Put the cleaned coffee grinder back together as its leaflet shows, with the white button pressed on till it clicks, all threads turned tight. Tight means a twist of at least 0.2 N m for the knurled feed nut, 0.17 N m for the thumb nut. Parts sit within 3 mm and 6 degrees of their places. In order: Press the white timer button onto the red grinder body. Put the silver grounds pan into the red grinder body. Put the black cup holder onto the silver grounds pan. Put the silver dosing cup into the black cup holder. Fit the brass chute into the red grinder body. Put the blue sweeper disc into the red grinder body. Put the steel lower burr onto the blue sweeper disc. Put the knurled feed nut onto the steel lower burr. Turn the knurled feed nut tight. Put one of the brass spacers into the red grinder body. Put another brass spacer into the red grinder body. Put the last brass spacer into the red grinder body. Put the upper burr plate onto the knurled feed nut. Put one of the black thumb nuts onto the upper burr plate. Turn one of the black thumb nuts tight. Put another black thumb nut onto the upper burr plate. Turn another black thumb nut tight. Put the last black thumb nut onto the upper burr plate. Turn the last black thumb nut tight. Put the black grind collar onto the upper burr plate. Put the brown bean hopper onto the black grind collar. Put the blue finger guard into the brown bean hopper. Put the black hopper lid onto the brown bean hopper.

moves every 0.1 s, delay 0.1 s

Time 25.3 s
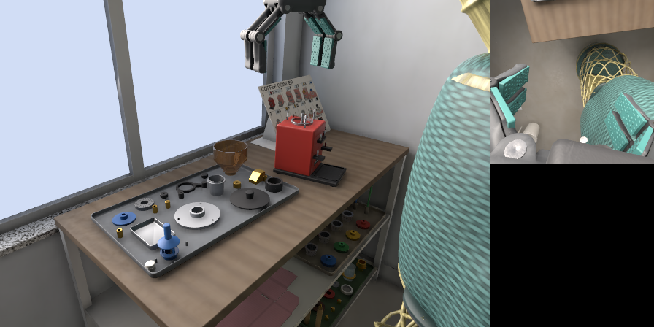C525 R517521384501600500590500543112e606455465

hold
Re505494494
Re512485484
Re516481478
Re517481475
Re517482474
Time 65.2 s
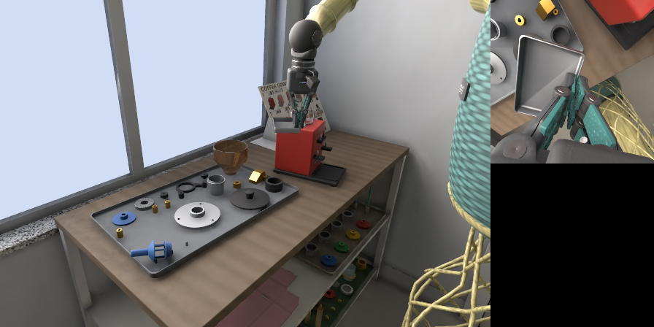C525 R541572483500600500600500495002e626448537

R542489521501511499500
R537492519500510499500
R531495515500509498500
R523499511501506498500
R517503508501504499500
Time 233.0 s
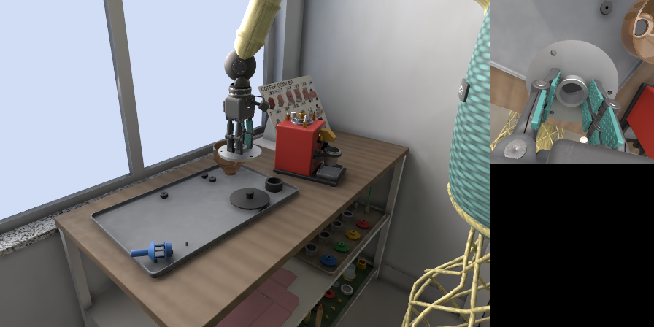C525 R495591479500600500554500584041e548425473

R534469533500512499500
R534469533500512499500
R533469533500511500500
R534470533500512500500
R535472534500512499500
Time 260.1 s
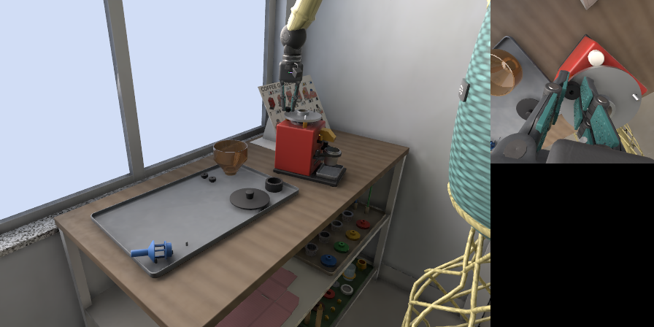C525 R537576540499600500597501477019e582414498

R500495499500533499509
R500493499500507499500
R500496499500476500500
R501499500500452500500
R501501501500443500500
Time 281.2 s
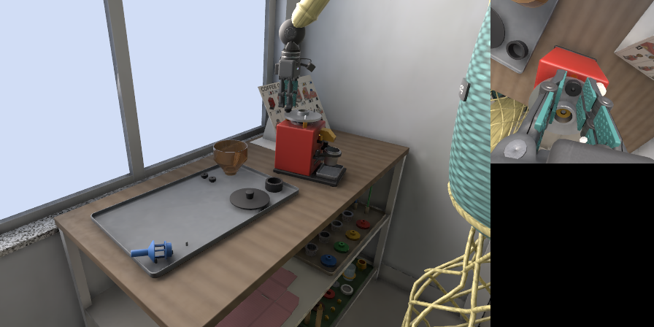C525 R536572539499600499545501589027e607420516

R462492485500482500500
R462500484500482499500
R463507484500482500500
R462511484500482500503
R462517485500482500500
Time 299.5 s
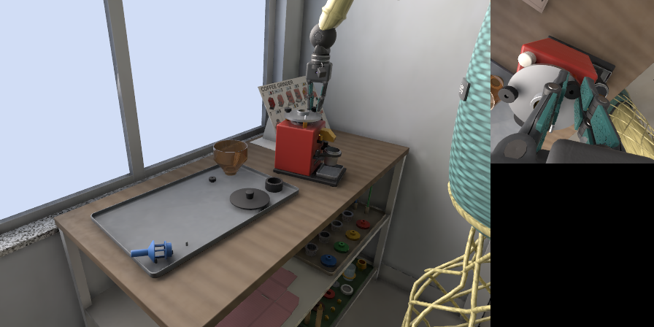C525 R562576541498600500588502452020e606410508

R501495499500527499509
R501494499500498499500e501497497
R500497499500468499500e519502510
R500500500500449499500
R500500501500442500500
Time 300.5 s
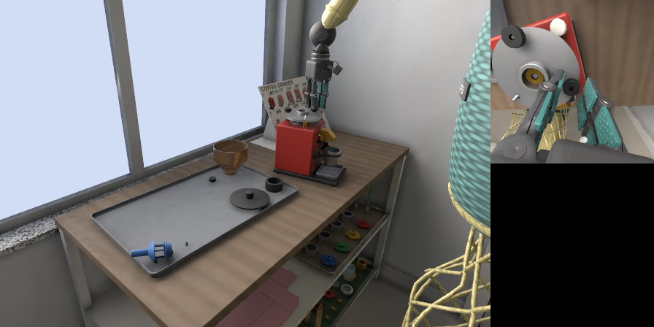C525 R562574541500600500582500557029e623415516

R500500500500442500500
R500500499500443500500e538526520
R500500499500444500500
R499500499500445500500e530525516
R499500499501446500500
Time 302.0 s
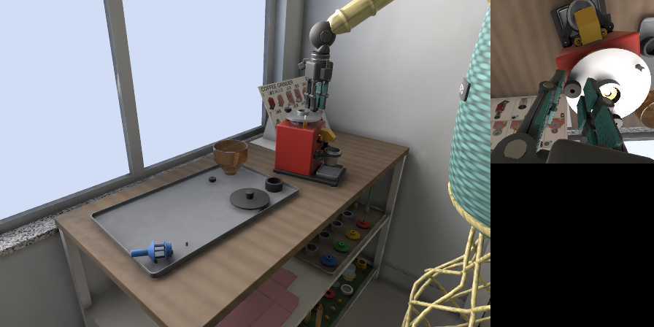C525 R562575541499600500415500447029e663450537

R499502499500469500500e505511503
R500501499500488500500
R500500499
hold
R500499499500501500482
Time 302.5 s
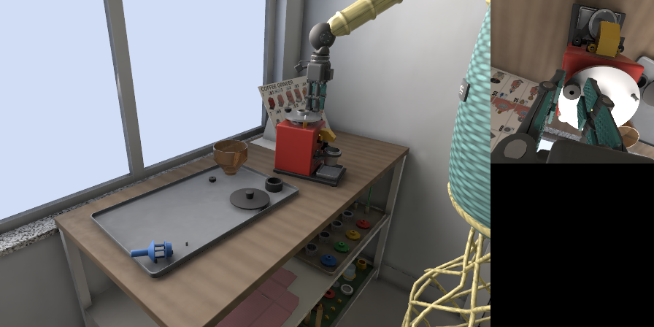C525 R562576541499600500441499419029e665455538

hold
hold
hold
R500499499500502500500
R500499500500519500500
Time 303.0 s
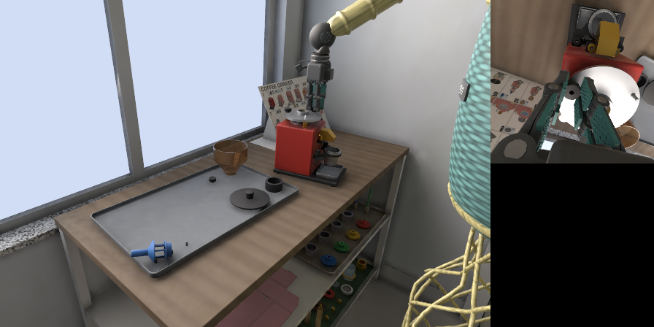C525 R562575541499600500440499420020e666455538

R500499500500540500500e492487497
R500499499500549499500e491487497
R500499500500551500500e490486496
R500499500500551500500e488484495
R500499500500551499500e486483495
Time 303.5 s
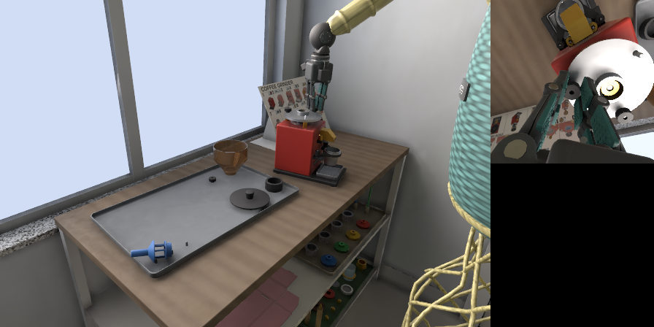C525 R562575541499600500401499485020e662450537

R500499500500551499500
R500499500500552500500e484480493
R500499500500553499500e483481493
R501499500500553499500
R500499500500553499500e478477490
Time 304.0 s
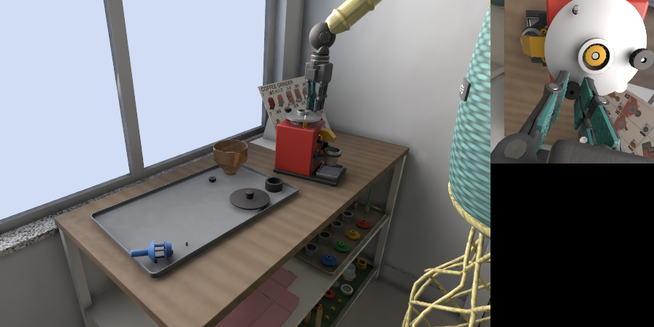C525 R562576541499600499434500575020e654440534

R500499499500554499500e477478489
R501499500500555499500
R501499499500556499500e470474485
R501499499500557499500
R501499499500558499500e464475481
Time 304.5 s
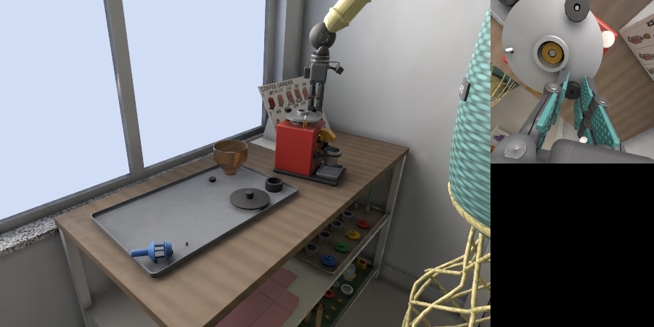C525 R562576541499600500532500595020e641427527

R501499499500559499500
R501499499499559499500
R501499499499558499500e460481478
R501499499500558499500
R501498499500558499500e461486477
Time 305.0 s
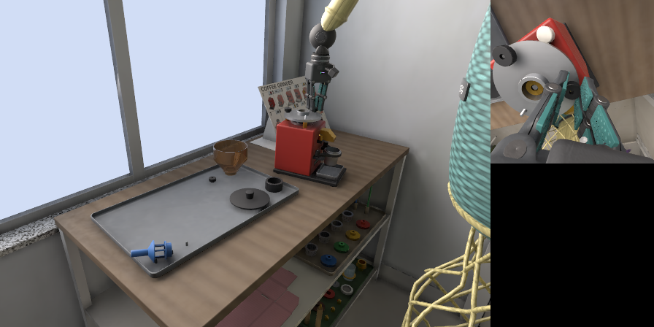C525 R562576541499600499597502524020e620415516

R501498499500559499500
R501498499500559499500e464491479
R501497499500545499510
R501494499500521499509
R501493499500492499500
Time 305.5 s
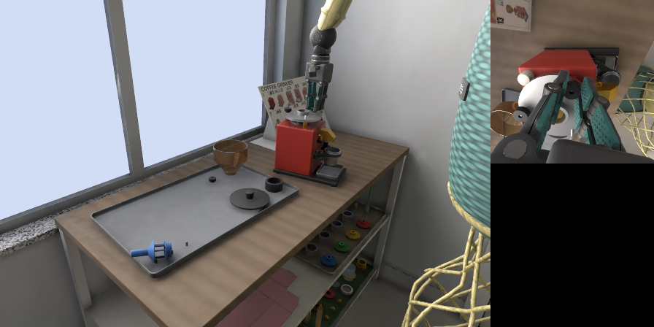C525 R562576541499600500567501426026e602410506

R500497499500463499500
R500500500500446499500e531508519
R500501501500442500500
R500500500500442500500
R500499499500442500500e538515522
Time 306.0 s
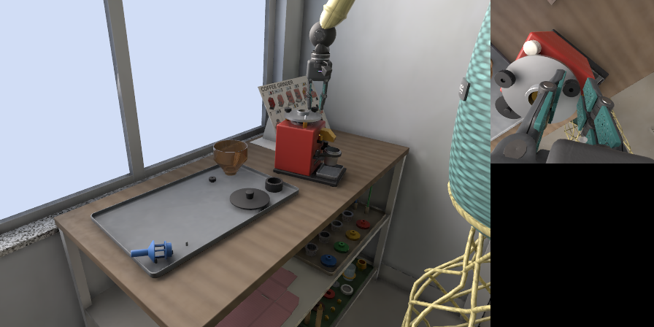C525 R562574541499600500599501486029e614411511

R499500498500442500500e541519523
R500500499501442500500e541522523
R500500500501442500500
R499500500500442500500
R499500499500442500500e535527518
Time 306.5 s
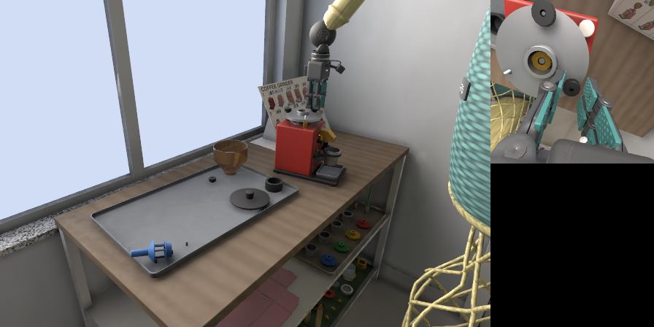C525 R562574541499600500546500589029e635422523

R499500499500444500500e533528517
R500500499500445500500
R500500500500446500500e524523512
R499500499501447500500e523524511
R500500499501447500500
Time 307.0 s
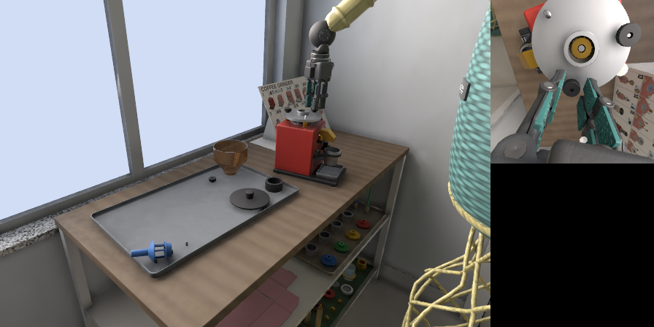C525 R562574541499600500444500583029e652436532

R500500499500447500500e517521508
R500500499500448500500
R500500499500449500500e514518506
R500499499500450500500e513519506
R500500499500450500500e511517505
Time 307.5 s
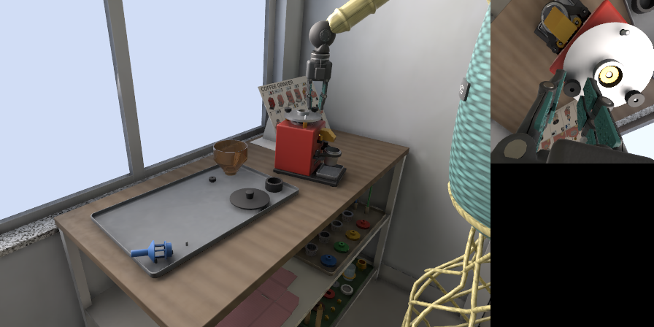C525 R562574541499600500400499498029e661447536

R499501499501449500500e509514504
R499503499501449500500e508514504
R500503499500454500500e506514504
R500502499500473500500
hold
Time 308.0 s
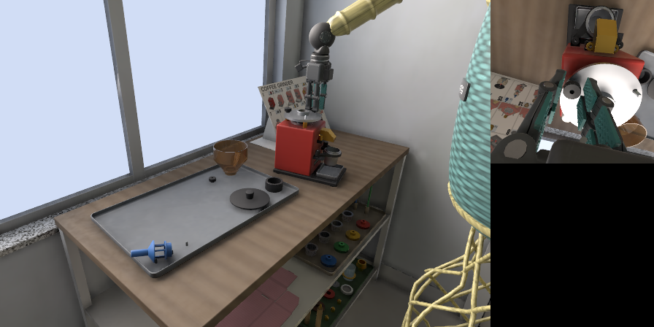C525 R562575541499600500439499421029e666456538

R500500499500499500500
hold
hold
R500500499500501500483
hold
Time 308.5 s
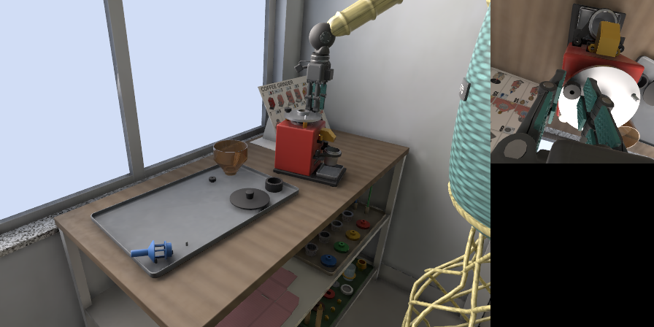C525 R562576541499600500441499419029e666456538

R499499499
hold
R500499499500504500500
R500499499500523500500e497496499
R500499499500542500500
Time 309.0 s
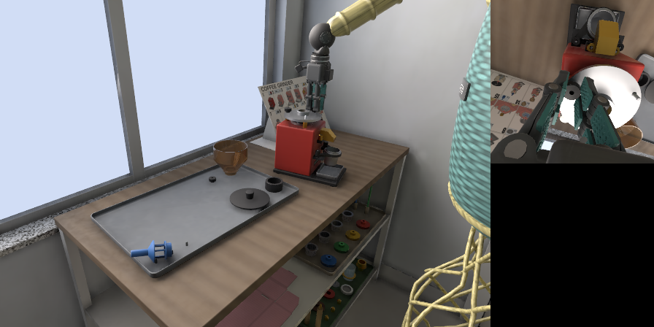C525 R562576541499600500435499424020e665456538

R500499499500550500500e492488497
R500499499500551500500
R500499500500551500500e490486496
R500499500500551500500
R500499500500551500500e488483494
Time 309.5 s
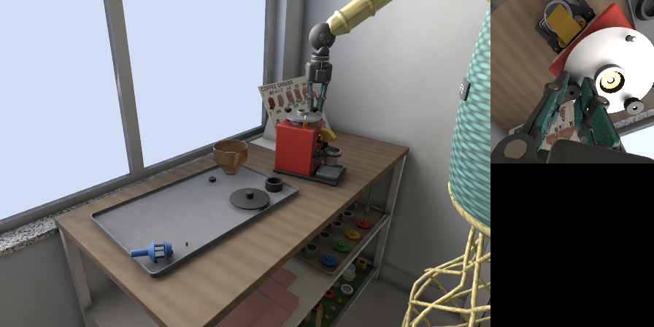C525 R562576541499600500400499509020e661449537

R500499500500552500500
R500500500500498500500e499500500
Re504507503
hold
hold
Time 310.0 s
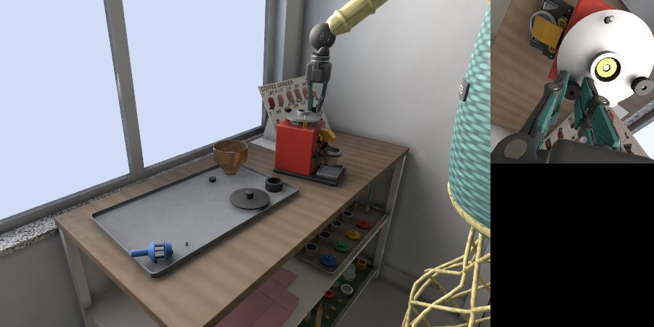C525 R562576541499600499405499532020e659445535

hold
R500499500501520499500e493493498
R500499500501542499500
R500499500501551499500e480478492
R501499500500553499500
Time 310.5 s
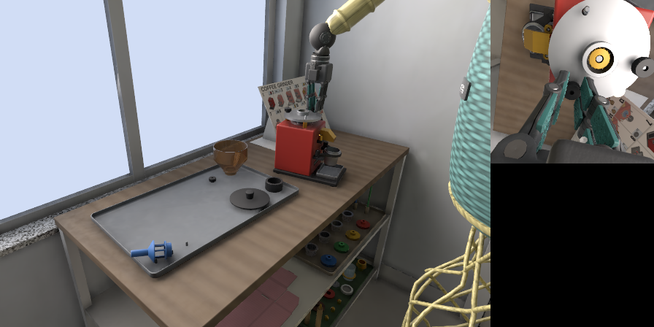C525 R562576541499600500425499567020e656442535

R501499500500553499500e479478490
R501499500500553499500
R501499500500553499500e475476488
R501499500500553499500
R501499500500554500500e469476484
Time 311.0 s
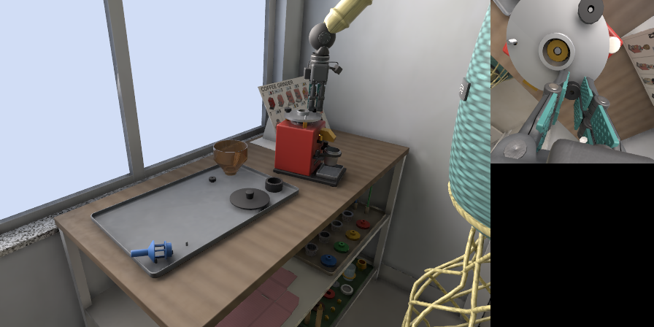C525 R562576541499600500517500599020e644431529

R501499500500554500500
R501499500500553499500e467478482
R501499500500553499500
R501498500500553499500e463480479
R501498500500553499500
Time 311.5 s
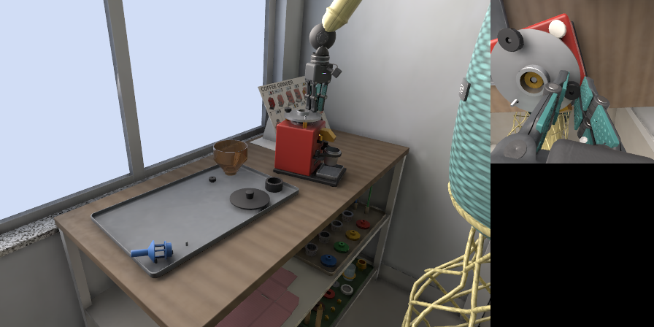C525 R562576541499600500593501537020e627419520

R501498500500553499500e463484479
R501498500500553499500
R501498500500553499500e465489479
R501498500500551499510
R501495500501533499509
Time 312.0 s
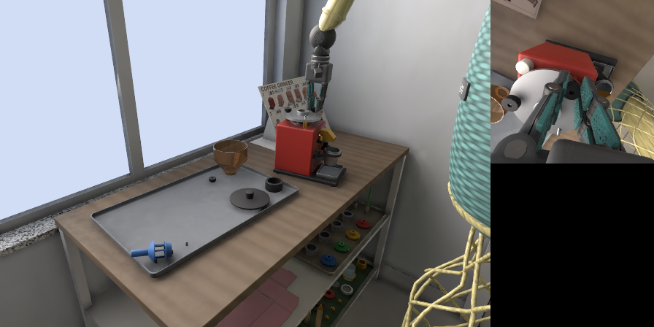C525 R562576541499600500581501441020e609411510

R501492500501509499500
R501495499500479499500e514500505
R501499499500455499500e529507517
R501501501500444499500
R499501500500441500500
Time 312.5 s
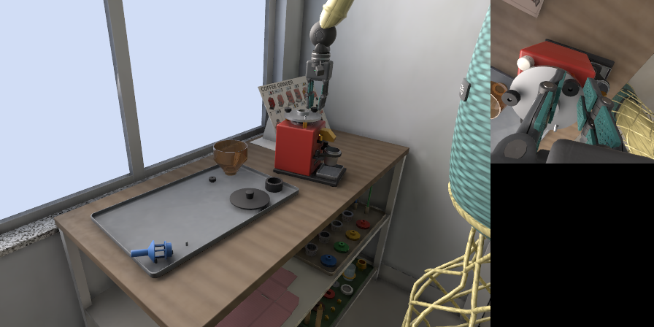C525 R562574541500600500593500464029e610410509

R499500499500442500500e539516523
R500499499500442500500
R500499500500442500500e540521522
R500500500500442500500e538524521
R499500499500443500500e536525520
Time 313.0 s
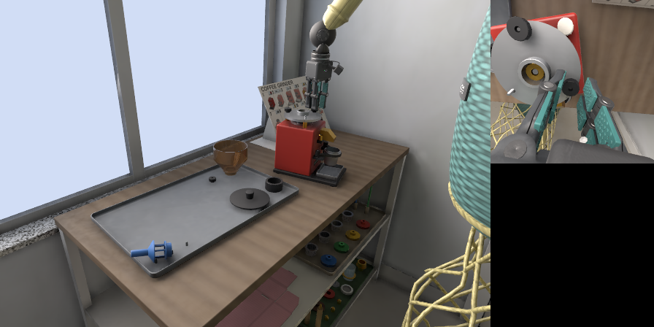C525 R562574541500600500573500568029e631420521

R499500499501444500500e531525517
R500500499501446500500e528525515
R500500498500447500500
R500500499500447500500e523522511
R499500499500447499500e521523511
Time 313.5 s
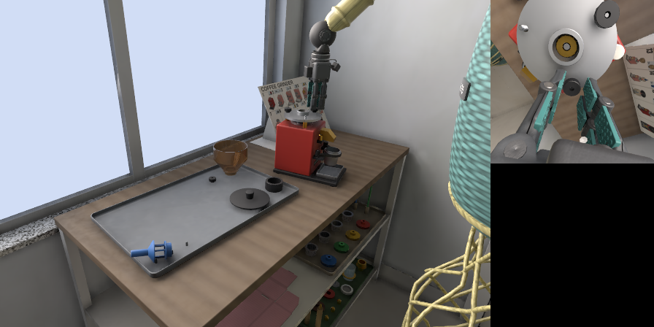C525 R562574541499600500477500597029e649433530

R499500499500448499500
R499500499500448500500e517520508
R500500499500449500500e517520507
R500499499500450500500e514518506
R500499499500449500500e512516505
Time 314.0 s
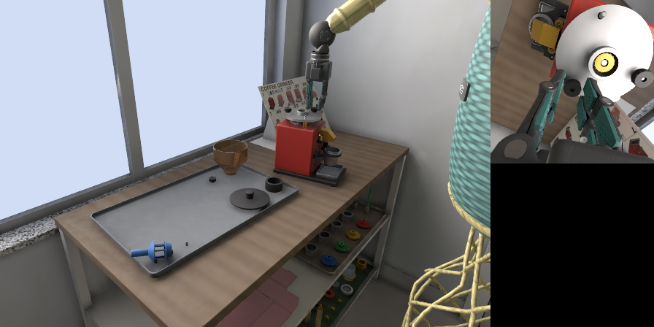C525 R562574541500600500406500534029e659445535

R500500499500449500500e511516505
R500500499500450500500e510515504
R500501499501450500500e508515504
R499504499501449500500e507514504
R499505500500455500500e504513504
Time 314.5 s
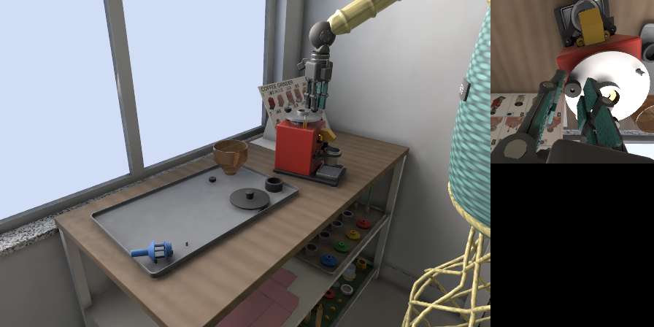C525 R562575541500600501419500441029e665453538

R500502500500475500500e503508502
R500500499
hold
hold
hold
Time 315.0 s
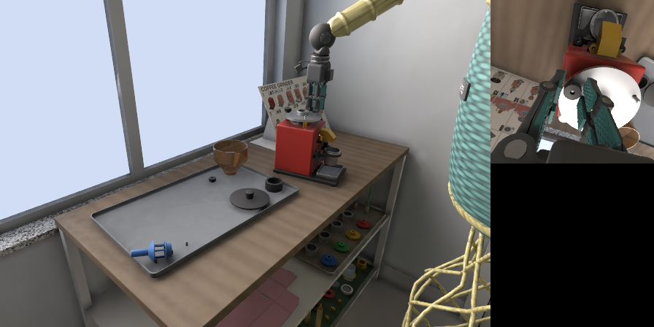C525 R562576541499600501442500419029e666457539

R500500500499500500483
R500499500499504500500
R500499499500523500500e496495499
R500499500500542499500
R500499500500550499500e491486497
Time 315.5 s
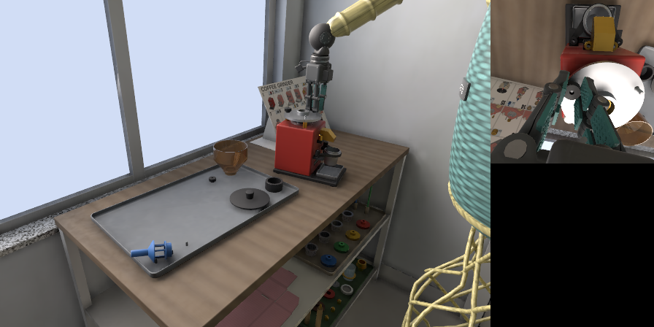C525 R562576541499600500424499434020e666456539

R500499500500551500500
R500499500501551500500e491485496
R501499500501551499500
R500499500500551499500e488483495
R500499500500551499500
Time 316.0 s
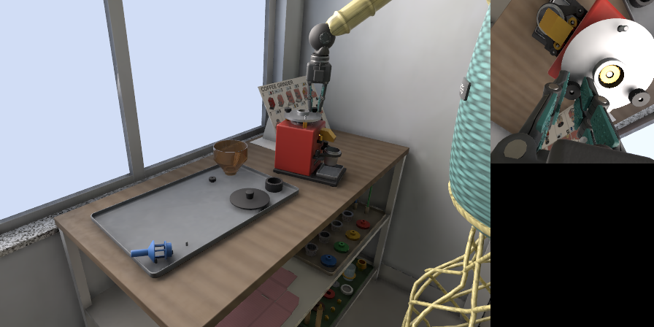C525 R562576541499600500403499525020e660448537

R501499500500552499500e485481493
R501499500500552499500
R501499500500552499500e481479492
R500499500500553499500e480479491
R500499500500553499500e477477489
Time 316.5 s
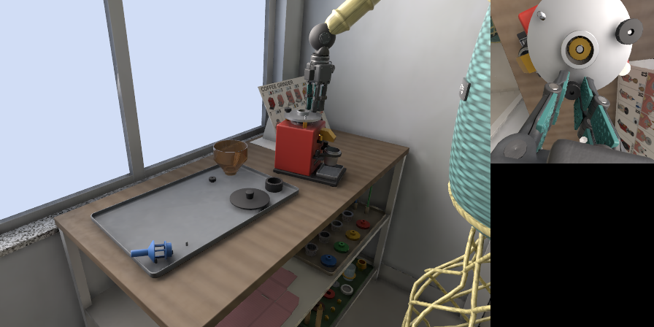C525 R562576541499600499468500595020e652439533

R501499500500554499500e474476487
R501499500500555499500
R501499500500556499500e468474484
R501499500500557499500
R501498500500558499500e462475480
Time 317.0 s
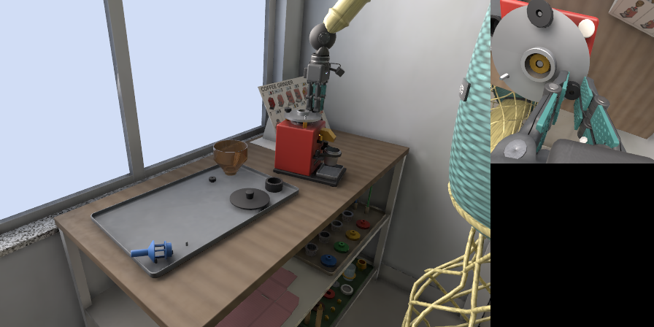C525 R562576541499600500566501575020e638426526

R501498500500559499500
R501498500500559499500
R501498500500559498500e459482477
R501498500500559498500
R501498500500558499500
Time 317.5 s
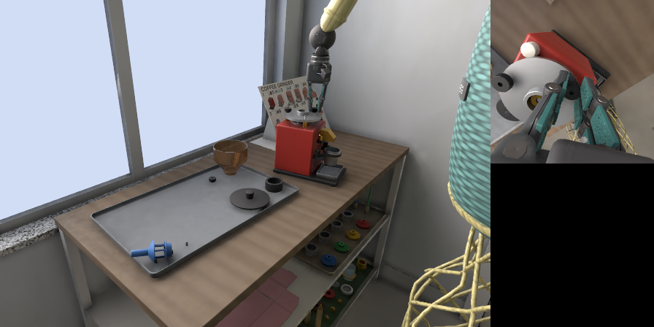C525 R562576541499600499596501473020e617415515

R501497500500549499510
R501493500500526499509
R501491500501498499500e502495496
R502496500501469499500e519502508
R501500500500449499500e530509518
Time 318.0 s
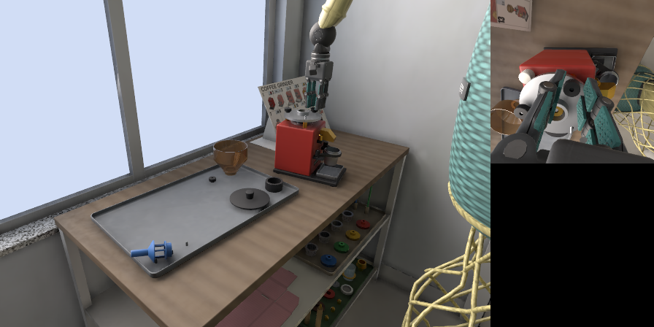C525 R562574541499600500575501434029e607410508

R499501500500442500500
R499500500500441500500e538515522
R500500499500442500500
R500499499500442500500e540522522
R500500499500442500500
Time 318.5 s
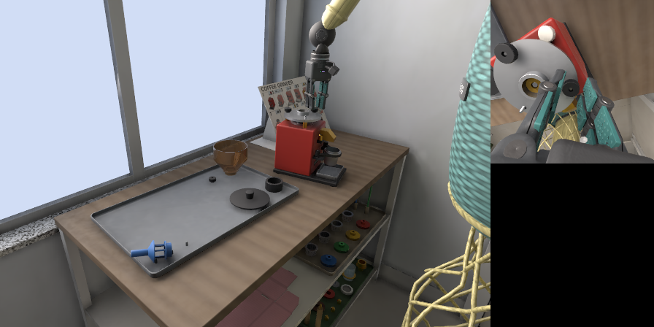C525 R562574541500600500593500537029e626417519

R499500499500443500500e537525520
R499500499500444500500
R500500499500444501500e530524515
R500500499500446500500e528526514
R500500499500447500500
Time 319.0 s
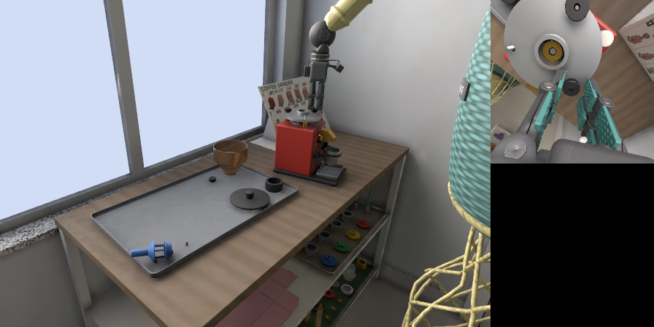C525 R562574541500600499520501598029e646430529

R499500500500447500500e521522511
R499500499500447500500e519522510
R500500499500448500500e517521508
R500500499500449500500e515519507
R499499499500449501500e514517506
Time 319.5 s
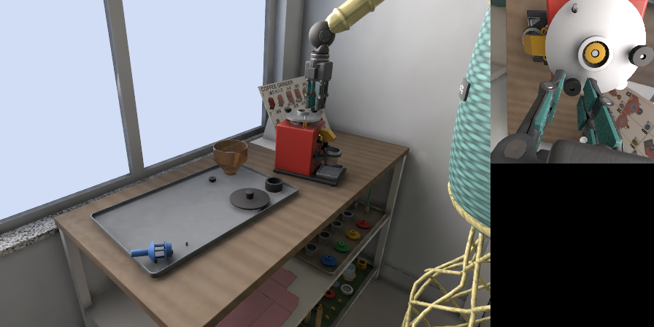C525 R562574541500600499421500561029e657443535

R500500499500449500500e512516505
R500500499501450500500e511515504
R499500499500450500500e510515504
R500500499500449500500e509515504
R500502499500449500500e508515504
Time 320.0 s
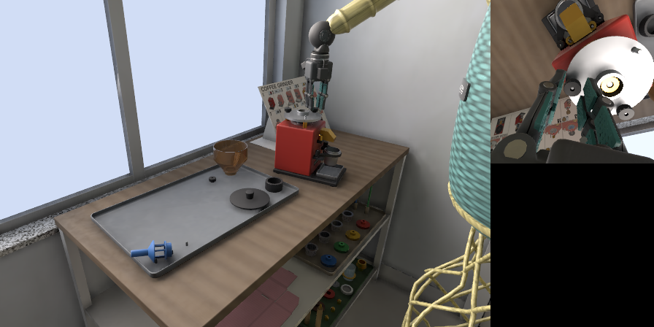C525 R562574541500600500405500470029e664452537

R500505499500450500500e506514504
R500505499500463500500e504511503
R500502499500483500500
hold
hold
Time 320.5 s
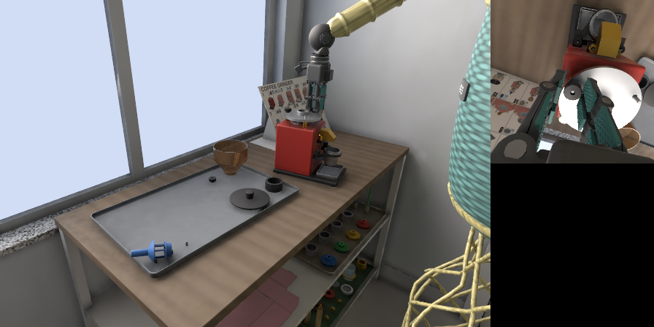C525 R562576541500600500442500419029e667459539

R499499499500501500483
hold
R500500499500504500500
R500500500501522500500e499495499
R500500500500541500500
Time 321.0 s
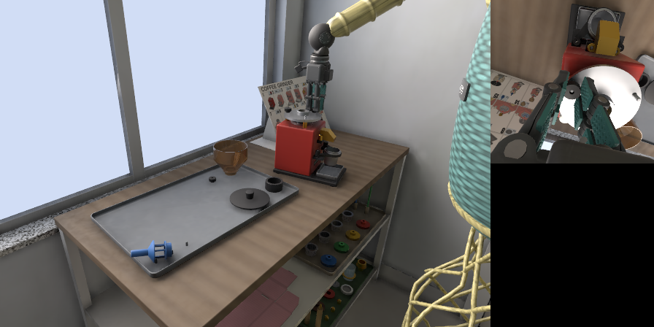C525 R562576541500600500436499424020e666458539

R500500500500549500500e494487497
R500500500500551500500e493488497
R500500500500551500500e492487497
R500500500500551500500e490485496
R500500500500551500500e490485496
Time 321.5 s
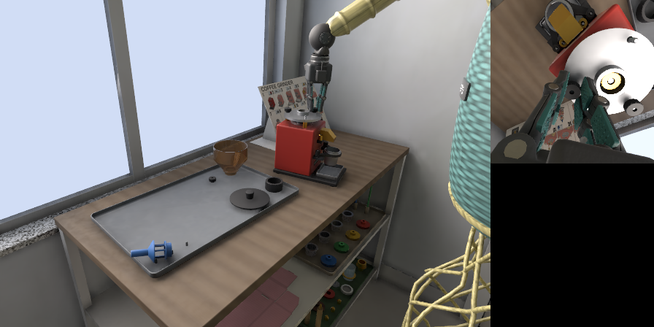C525 R562576541499600500400499506020e663452538

R500500500500551500500e489484495
R500500500500551500500e487484495
R500500500500552499500
R500500500500552499500e483480493
R500499500500553499500
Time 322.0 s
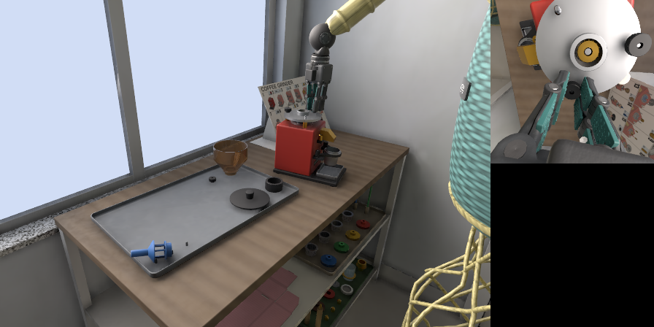C525 R562576541499600500450500587020e656443535

R501499500500553500500e481479491
R500499500500554500500
R500499500500555499500e475477488
R500499500500556499500
R501499500500557500500e468474483
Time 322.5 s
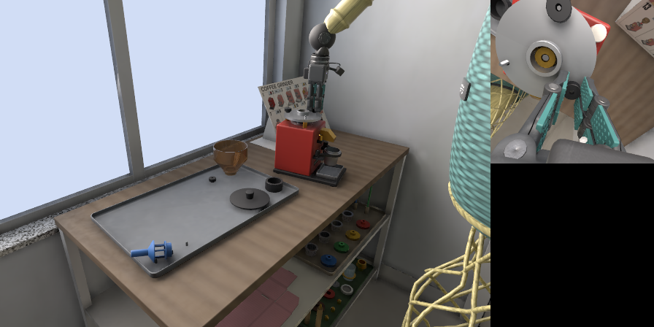C525 R562576541499600500539500592020e645432530

R501499500500559500500
R501499500500559499500e462475480
R501499500500560499500
R501499500500560499500e458478477
R500500499500487500500e509505505
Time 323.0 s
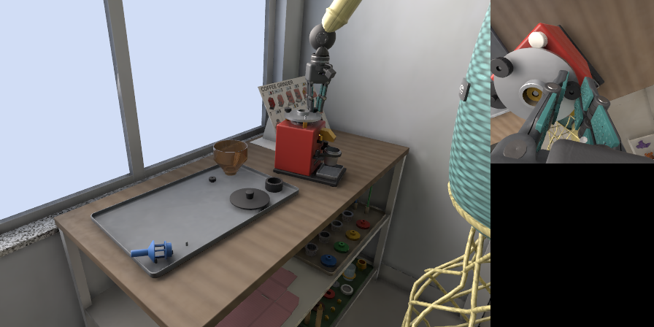C525 R562576541499600499600501508021e626419520

hold
hold
hold
hold
R500499499501502499500
